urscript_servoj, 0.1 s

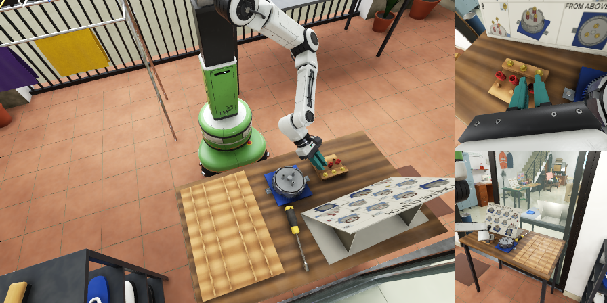R joints -102 56 128 112 12 -58 96, 702 235 35, 67 42 -61, 53 -85 0, 16. Torso joints 587. Base. Camera 1072 -222 884, -55 10 -83, 28 96 -7
servoj([-1.7878, 0.9709, 2.2277, 1.9565, 0.2045, -1.0064, 1.6833])
rq_move(211)
set_torso([0.587])
set_base([0.000, 0.000, 0.0000])

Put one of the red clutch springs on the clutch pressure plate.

servoj([-1.7875, 0.9791, 2.2239, 1.9691, 0.1955, -1.0135, 1.6859])
rq_move(228)
set_base([0.000, 0.000, -0.0001])
